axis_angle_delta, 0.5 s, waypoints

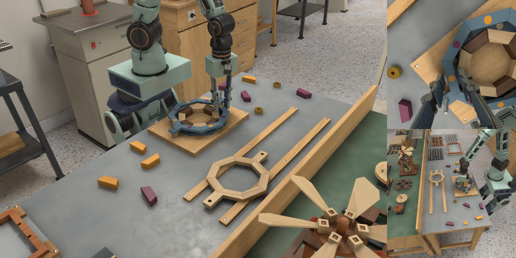R 355 50 62, 0 -1 -100, -36 -93 1, 32. Base. Camera 1014 -745 662, -59 58 -56, 73 69 -5

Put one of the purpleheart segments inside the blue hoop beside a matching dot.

position: 1.3 2.8 9.2; rotation: 0.05 0.11 0.99 0.9; gripper: 3.8
